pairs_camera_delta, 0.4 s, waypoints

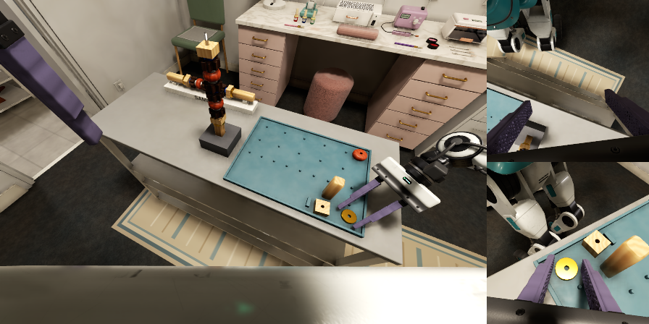R 292 144 492, -61 65 45, -42 -75 52, 47. L -269 -32 233, 0 57 82, -99 8 -6, 128. Camera 1257, 0 -57 -82

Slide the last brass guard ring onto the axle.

R: position x=+0 y=+0 z=+0 rotation rx=-0.1 ry=+0.1 rz=-0.1 grip=-18 | L: position x=+0 y=+0 z=+0
